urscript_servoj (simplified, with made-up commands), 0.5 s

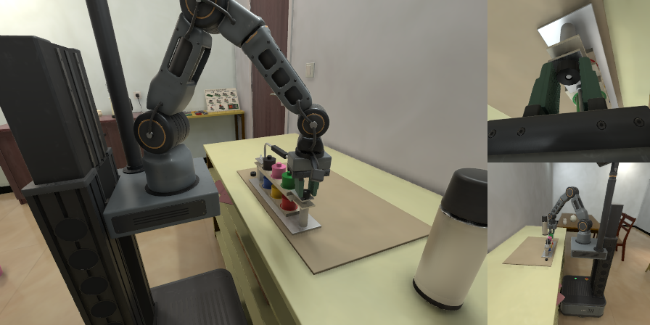R joints 30 24 119 3 38 71, 402 -187 888, 0 4 -100, -97 23 0, 26. Torso joints 486. Base. Camera 90 -632 1181, 28 89 -37, 95 -31 -4
servoj([0.5181, 0.4163, 2.0739, 0.0553, 0.6662, 1.2387])
rq_move(186)
set_torso([0.486])
set_base([0.000, 0.000, 0.0000])

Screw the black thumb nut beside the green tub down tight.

servoj([0.5180, 0.4152, 2.0766, 0.0548, 0.6610, 1.3604])
rq_move(144)
